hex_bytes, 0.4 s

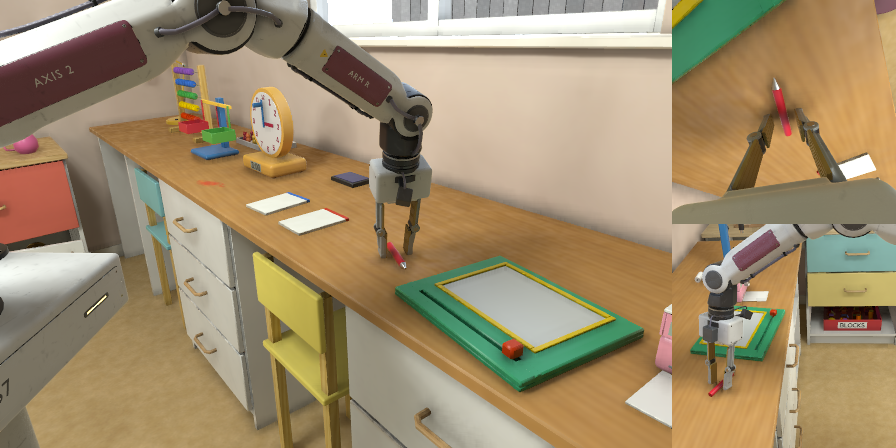R 95 401 886, -3 97 24, -99 2 -17, 38. Camera 427, -2 37 93, 100 5 0

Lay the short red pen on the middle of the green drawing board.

8037F380B800800800EE7
